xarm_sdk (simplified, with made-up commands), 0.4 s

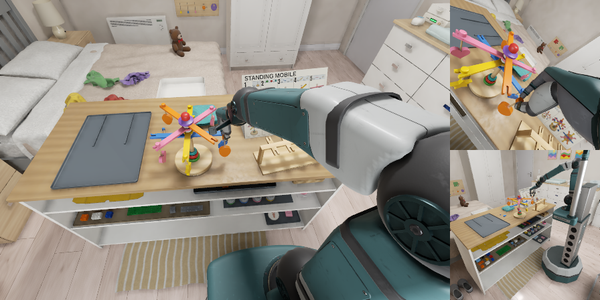R 483 122 1046, 2 1 -100, 97 24 3, 3, tips 16 32 124, 16 58 126, 6 43 68. Base. Head -6 50. Camera 17 165 1525, 64 -6 -77, -10 -100 0
arm.set_servo_cartesian([483.3, 122.3, 1045.9, 178.5, 0.0, 104.1])
arm.set_gripper_position(30)
arm.move_thumb(15.7, 32.5, 124.4)
arm.move_index(15.9, 58.4, 126.2)
arm.move_middle(6.4, 43.4, 68.3)
base.move(0.0, 0.0, 0.0)
head.move(-5.5, 50.0)

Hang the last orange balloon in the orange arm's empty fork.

arm.set_servo_cartesian([473.0, 149.1, 1046.4, 178.4, 0.2, 107.7])
arm.set_gripper_position(0)
arm.move_thumb(16.8, 39.1, 122.9)
arm.move_index(16.7, 52.4, 124.2)
arm.move_middle(6.3, 43.3, 68.1)
base.move(-0.1, 0.0, 0.0)
head.move(-5.6, 50.0)
